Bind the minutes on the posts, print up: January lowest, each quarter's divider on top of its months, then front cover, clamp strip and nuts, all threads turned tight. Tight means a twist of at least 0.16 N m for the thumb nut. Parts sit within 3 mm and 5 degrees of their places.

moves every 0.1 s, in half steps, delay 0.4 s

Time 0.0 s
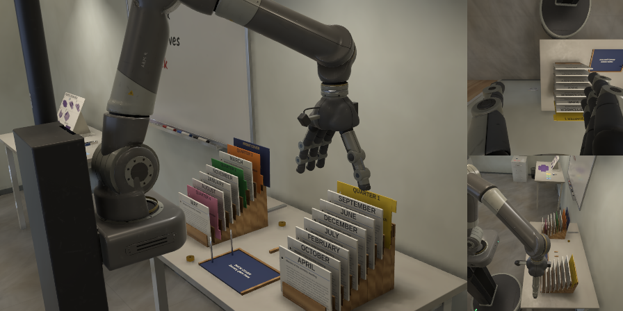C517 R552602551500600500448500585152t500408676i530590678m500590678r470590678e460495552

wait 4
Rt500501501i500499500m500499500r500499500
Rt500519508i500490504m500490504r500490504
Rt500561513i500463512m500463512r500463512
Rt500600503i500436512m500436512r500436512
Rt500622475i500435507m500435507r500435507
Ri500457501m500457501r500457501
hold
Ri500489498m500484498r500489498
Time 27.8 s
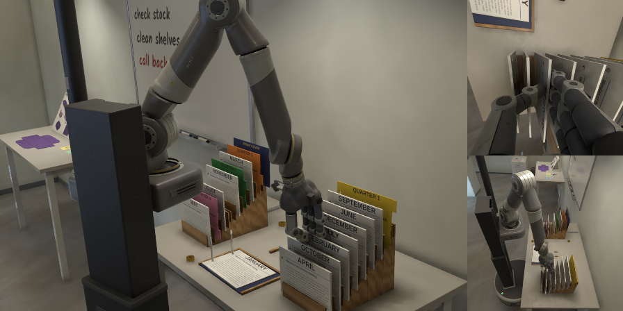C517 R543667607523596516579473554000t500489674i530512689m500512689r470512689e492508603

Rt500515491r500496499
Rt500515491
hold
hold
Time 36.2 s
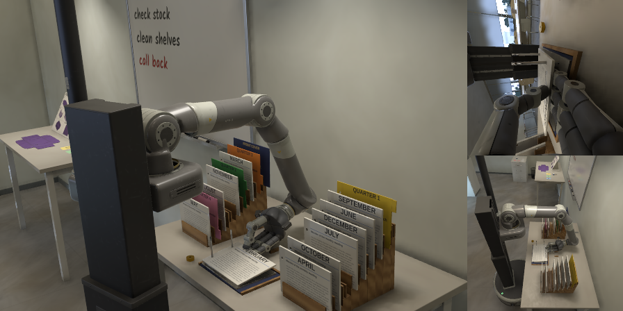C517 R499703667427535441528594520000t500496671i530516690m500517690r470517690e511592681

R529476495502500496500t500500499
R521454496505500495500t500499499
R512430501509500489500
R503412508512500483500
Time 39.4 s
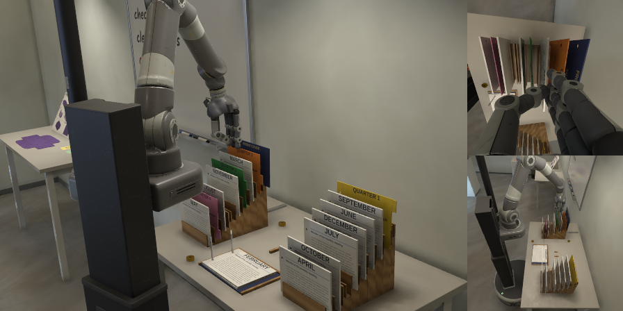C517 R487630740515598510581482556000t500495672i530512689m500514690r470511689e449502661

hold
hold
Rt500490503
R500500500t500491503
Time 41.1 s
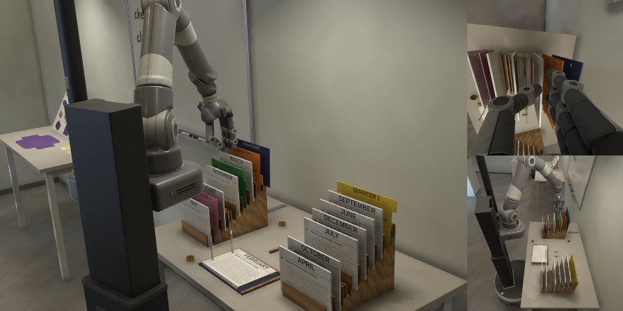C517 R483636749522596516579472555008t500482676i530512689m500513690r470511689e446505666

R498528498500504500500
R496524498502506500500
R496514498
hold
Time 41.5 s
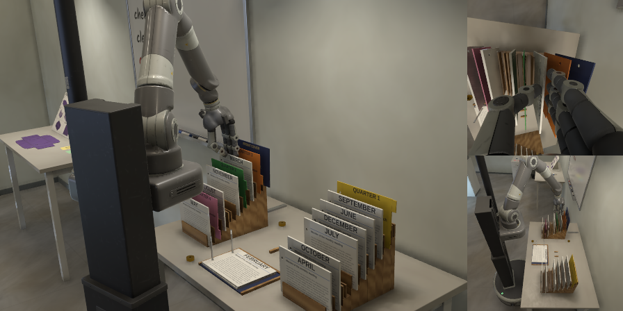C517 R484641749523596515578472557008t500482676i530512689m500513690r470511689e447507670

hold
Rt500499500
Rt500499500
Rt500513496
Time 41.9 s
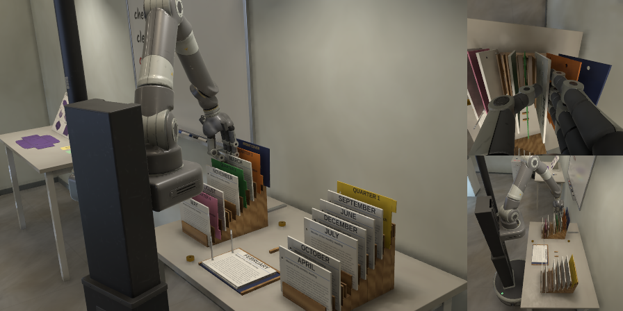C517 R483647748523596515579472554008t500482676i530512689m500513690r470511689e446509673

Rt500513496
Rt500512496
Rt500512495
Rt500514494
Rt500514493
Rt500515492
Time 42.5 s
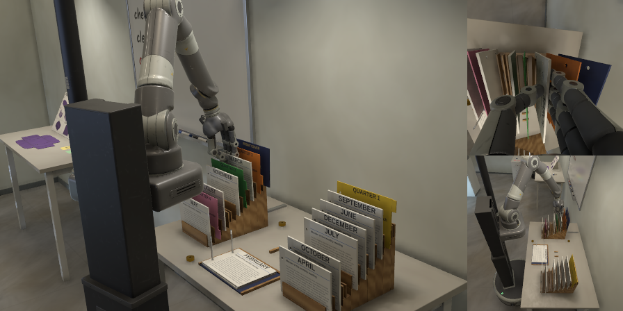C517 R483647748523596515579472554001t500489674i530512689m500513690r470511689e446509673

Rt500516491
Rt500516490
hold
R502500500
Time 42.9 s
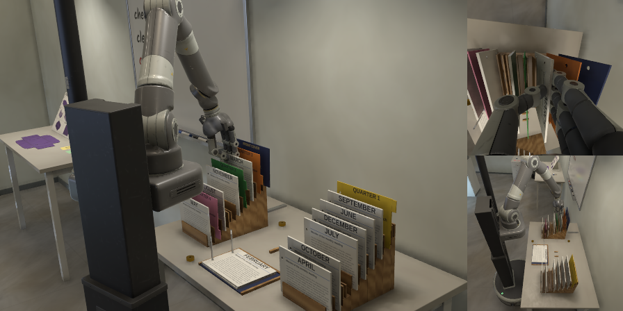C517 R483647748523596515579472554000t500493673i530514689m500516690r470514690e446509673

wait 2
R500496498
R496490498
R496474498
R498454498
R500428498
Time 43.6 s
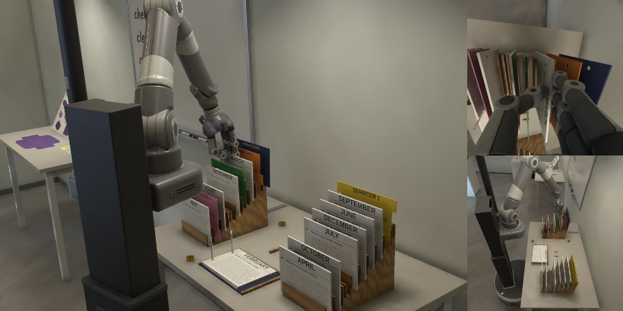C517 R483647748523596515579473555000t500496671i530515690m500518691r470516690e446509673

R502410498
R507402491
R513402479
R522410464496500501500
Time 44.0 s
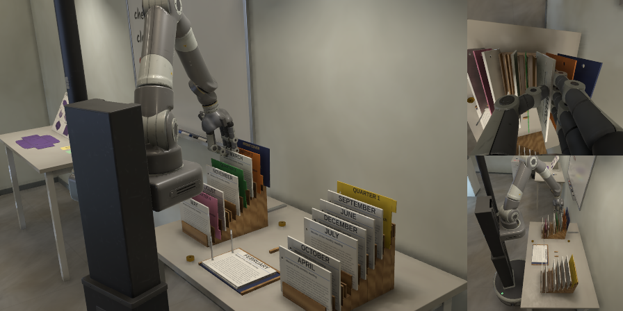C517 R483642748523596516579472554000t500496671i530516690m500518691r470516690e446506669

R528422449493500507500
R534450436490500515500
R535478426485500520500
R534500422481500524500
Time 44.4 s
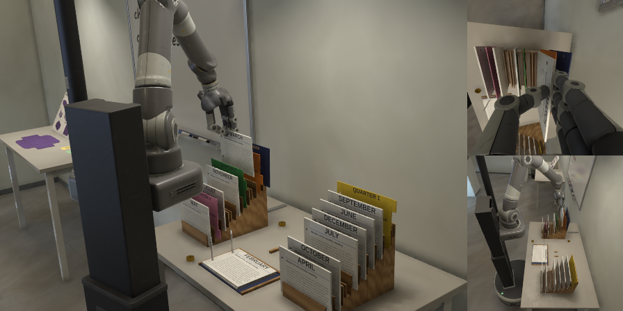C517 R484621745523596516579472554000t500497670i530517690m500518691r470516690e445499656

R532510423479500526500
R529514427478502528500
R527518429480502528500
R527522429480500528500
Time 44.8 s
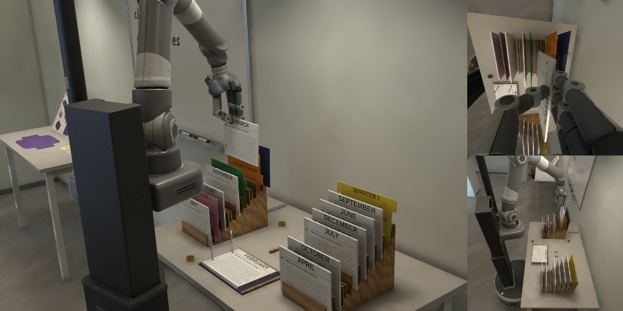C517 R491609732513599510581484556000t500497670i530517690m500518691r470516690e447495644

R527526429480500528500
R524528432480500528500
R522530434478500528500
R520534436479500526500
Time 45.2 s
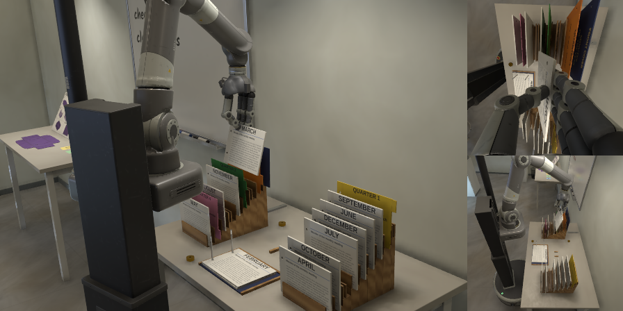C517 R496611717496600497582505556000t500497670i530517690m500518691r470517690e453496645

R517540440481500526500
R513544443480500528500
R511548447478500528500
R508552453478500528500
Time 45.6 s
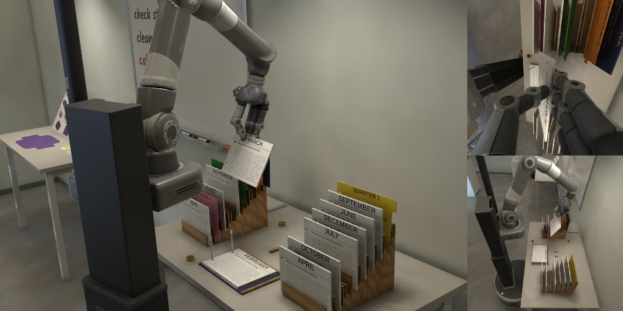C517 R502618699472594481578533553000t500497670i530517690m500518691r470517690e462500652

R501558456480500528500
R499562460481500526500
R496566463481500526500
R492572469481500526500
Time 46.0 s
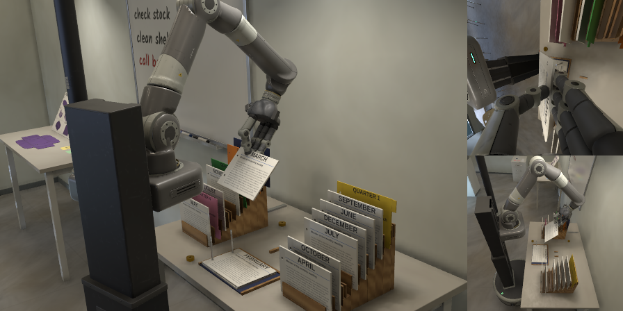C517 R504627686454583468568556547000t500497670i530517690m500518691r470517690e475509660

R489576472481500526500
R487578474483500526500
R487580474483500524500
R487584476483500524500
